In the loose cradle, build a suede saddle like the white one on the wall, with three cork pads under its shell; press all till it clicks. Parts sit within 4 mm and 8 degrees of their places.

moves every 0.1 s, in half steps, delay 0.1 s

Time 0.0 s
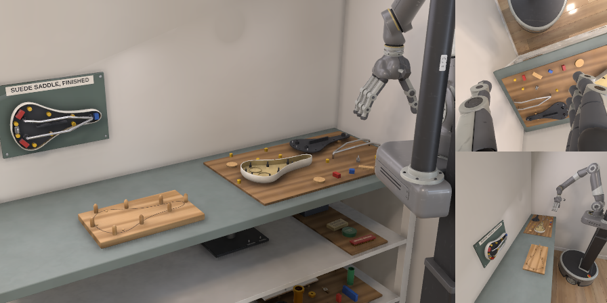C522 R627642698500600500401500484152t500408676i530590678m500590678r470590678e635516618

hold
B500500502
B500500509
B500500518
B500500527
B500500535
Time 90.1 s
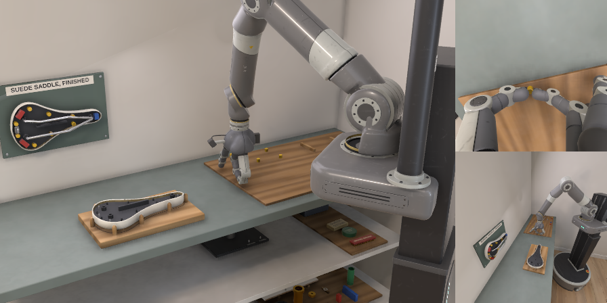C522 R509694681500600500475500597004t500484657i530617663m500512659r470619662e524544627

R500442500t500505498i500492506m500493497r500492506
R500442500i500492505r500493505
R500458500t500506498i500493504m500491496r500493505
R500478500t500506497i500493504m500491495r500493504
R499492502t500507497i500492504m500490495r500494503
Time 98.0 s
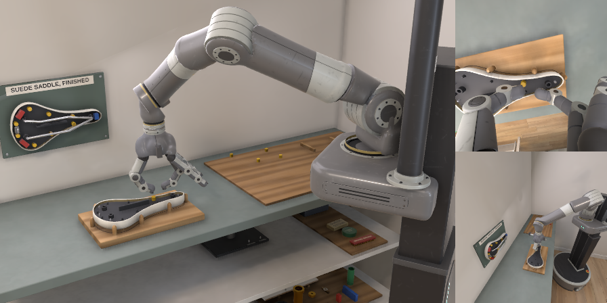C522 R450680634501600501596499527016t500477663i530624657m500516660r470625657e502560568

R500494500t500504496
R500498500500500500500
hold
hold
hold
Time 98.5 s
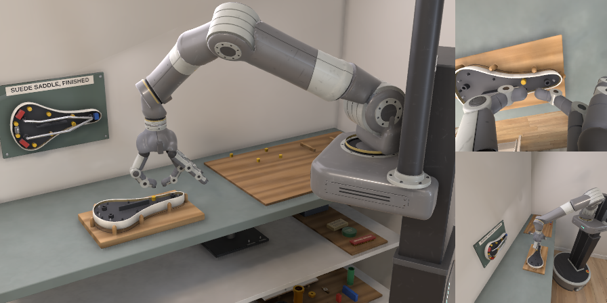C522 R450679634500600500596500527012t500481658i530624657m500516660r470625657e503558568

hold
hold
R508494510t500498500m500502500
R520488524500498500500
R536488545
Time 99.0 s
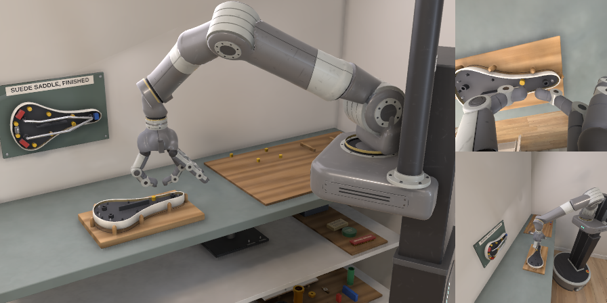C522 R452677637500600500596500528014t500480658i530624657m500518660r470625657e503557570

R553494566500496500500
R565500583500496500500
R571500590500496500500
R574500592500496500500
R574500592500496500500
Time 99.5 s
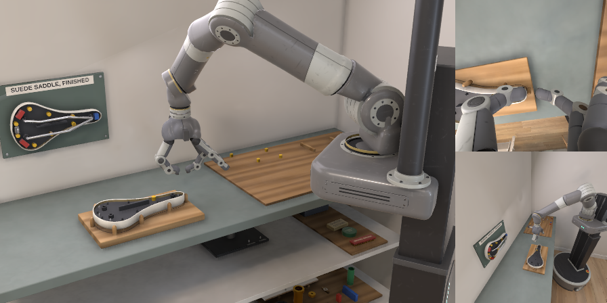C522 R470677659500600500595500532016t500479658i530624657m500518661r470625657e505552585

R574500592500496500500
R574500592500496500500
R574500592500496500500
R574500592503496499500
R574498592503496499500e511510567
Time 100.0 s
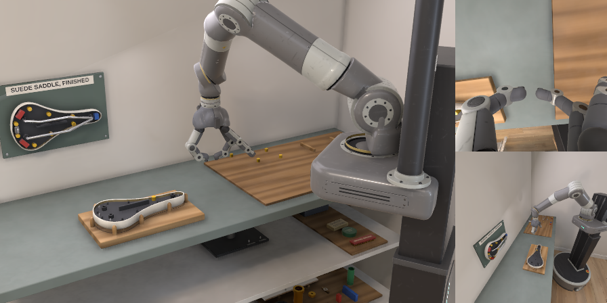C522 R491677684500600500593500536016t500479658i530624657m500518661r470625657e509550605

R572498591500496500500
R572500591500496500500
R574502592
R574500592500496500500
R572498591
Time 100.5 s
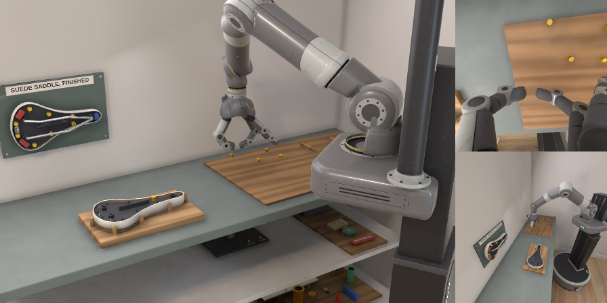C522 R511677709500600499592500539016t500479658i530624657m500518661r470625657e515554627

R567502584502496501500
R559510572
R541528550503498499500
R523544531
R508542512
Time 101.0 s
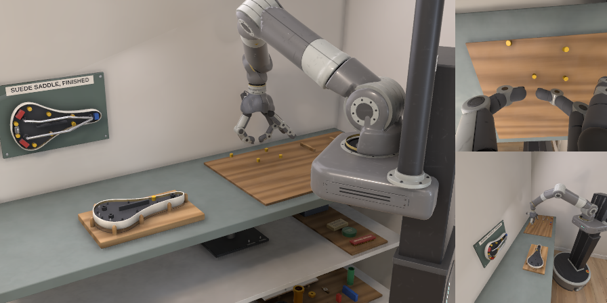C522 R525681726500600500591500542016t500479658i530624657m500518661r470625657e521560640

R503528503
R501514498
hold
R498502499
R500500500
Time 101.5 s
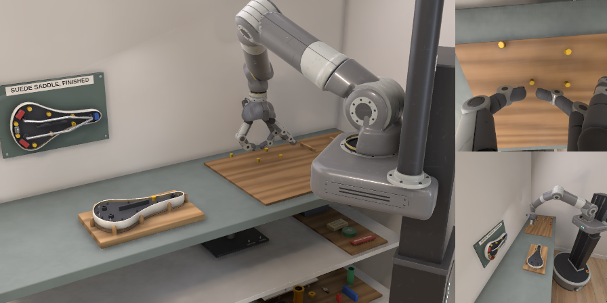C522 R525687727500600500591500542016t500479658i530624657m500518661r470625657e521564643

hold
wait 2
R502512501
R504524500
R504534500
R503538499
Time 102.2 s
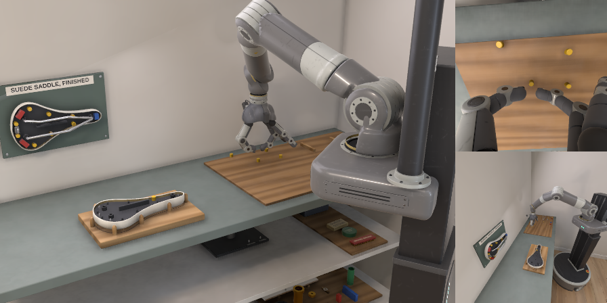C522 R526689727500600500591499542016t500479658i530624657m500518661r470625657e520565644

R500532500
R500520500
R500510500
hold
R500500500
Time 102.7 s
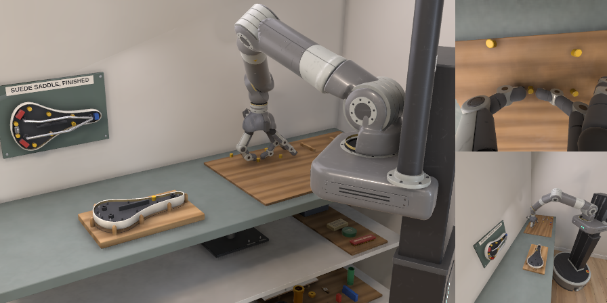C522 R526697727500600500591499542016t500479658i530624657m500518661r470625657e520570646

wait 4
Rt500506500m500494500
R499500497
Rm500494499
Rt500504499m500494499
Rt500500499m500498499
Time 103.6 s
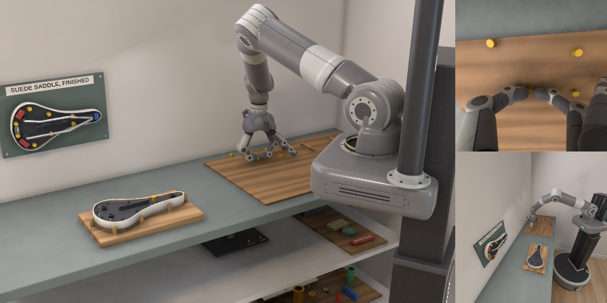C522 R526696726500600501591499542005t500484658i530624657m500513660r470625657e520569646

Rt500501498i500498502m500496498r500498502
Ri500496504r500495504
Rt500503498i500495505m500495498r500494505
Ri500495504r500494505
Rt500504498i500495504m500494497r500492506
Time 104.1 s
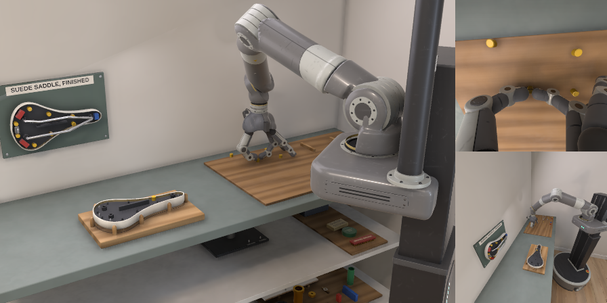C522 R526696726500600501591499542004t500484658i530620661m500512660r470620661e520569646

Ri500496503r500492506
Rt500505498i500497502m500493497r500493505
Rt500505497i500498501m500492496r500493505
Rt500506497i500499501m500491496r500493504
hold
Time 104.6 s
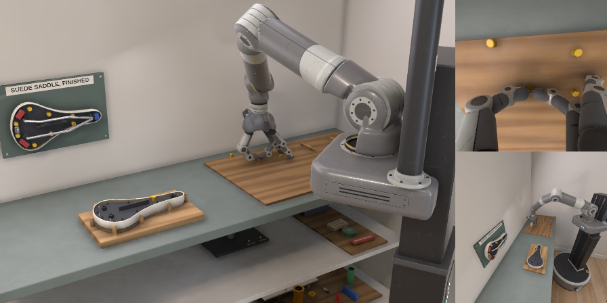C522 R526696726500600500591499542004t500484658i530609669m500512660r470610669e520569646

Ri500501500r500495503
R500494500m500491495r500492504
R500478500
R500458500499500502500i500497502r500494503
R500440500i500495503r500494503e503470484
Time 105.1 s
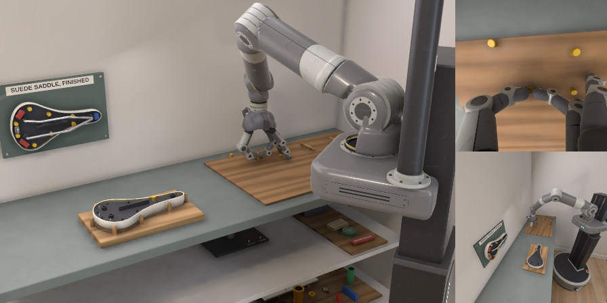C522 R526693726500600500591499542004t500484658i530609670m500511660r470600674e520566645

R502440501
R500460500
R500478500i500498501
R500490500
Ri500498501
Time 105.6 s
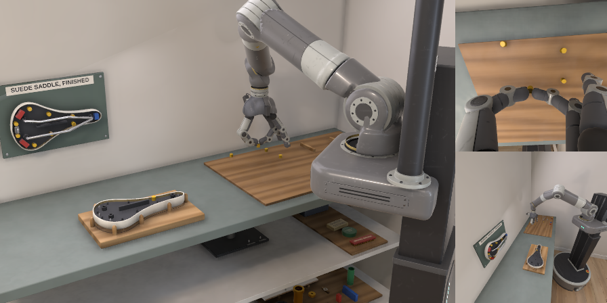C522 R526682726500600500591500542004t500484658i530603673m500511660r470595676e521561642

hold
Ri500498501
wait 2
R495486496i500498501
R489474486500498500500
R473474463500496500500
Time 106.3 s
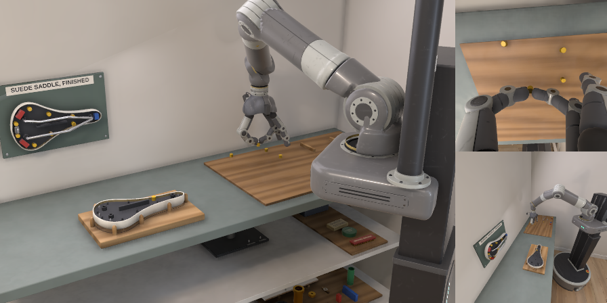C522 R526681726500600500591500542004t500484658i530600674m500511660r470595676e521560641

R456484442500494500500
R439492423500490500500
R431498411499490497500
R428500407499490497500
R427500406500490500500
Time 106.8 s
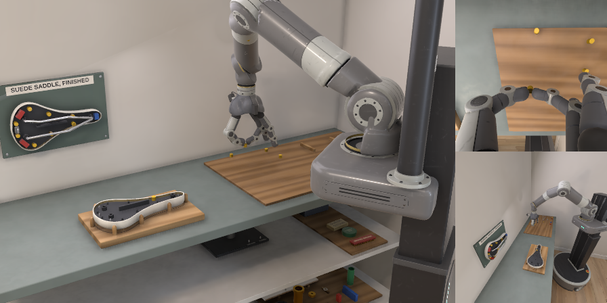C522 R510677707500600500587499549004t500484658i530599675m500511660r470595676e515551623

R428500407500490500500
R428500407498490499500
R429502405497490501500
R427500406497490501500e484494429
R428500407498490499500e484498429
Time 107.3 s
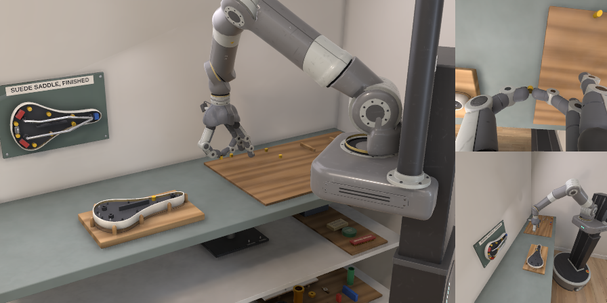C522 R492677683500600500583500556004t500484658i530599675m500511660r470595676e511547607

R428500407500488500500e489498433
R428500407500488500500e495498436
R428500407500490500500e496502438
R428500407499490502500e495506440
R428500407497490501500e494508442
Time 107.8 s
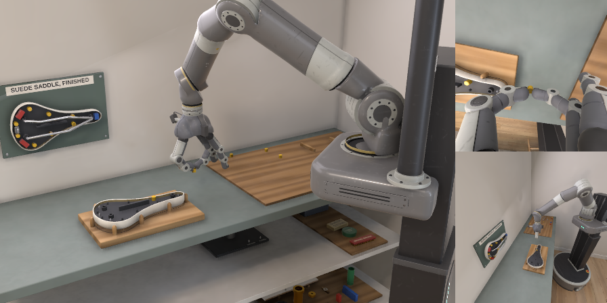C522 R472677658500600501577499564004t500484658i530599675m500511660r470595676e508547588

R428500407498490499500e494510446
R429502410500490500500
R440508424500492500500
R454516441499494502500
R472520465499496502500
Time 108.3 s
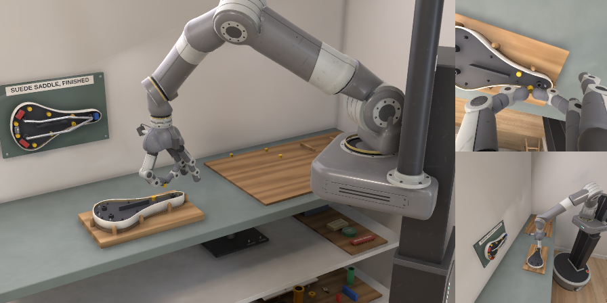C522 R453677633501600500570499571004t500484658i530599675m500511660r470595676e506551573

R489520486
R497514497
hold
R500500500
hold
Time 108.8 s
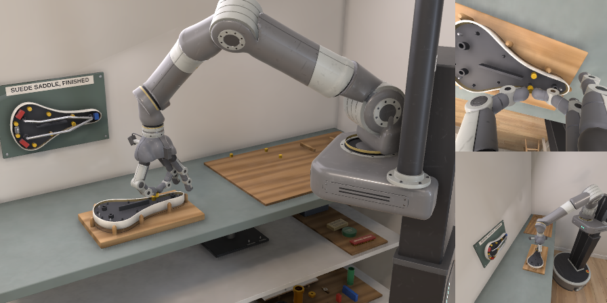C522 R449682628500600500569500572004t500484658i530599675m500511660r470595676e505554571

R500500500
hold
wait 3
R502510501
R503520499
R503524499
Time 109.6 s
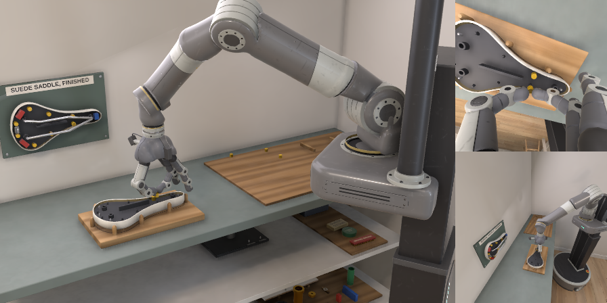C522 R449682628500600500569500572004t500484658i530599675m500511660r470595676e505554572

R502520501
R499510502
hold
R500500500
hold
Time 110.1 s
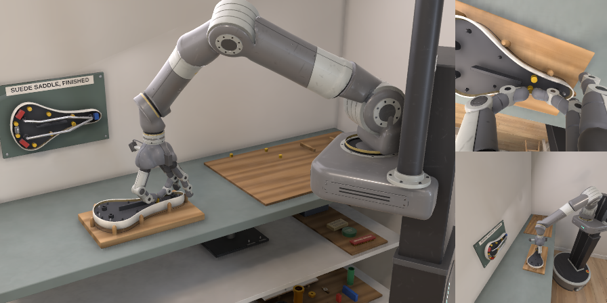C522 R449687628500600500569500572004t500484658i530599675m500511660r470595676e503556572

Rt500505497i500499500m500493496
Rt500502499m500498499
Rt500499500i500501500m500501500
Rt500498500i500501500m500502500
Rt500496500m500504500
Rt500497500i500510494m500504500r500512494
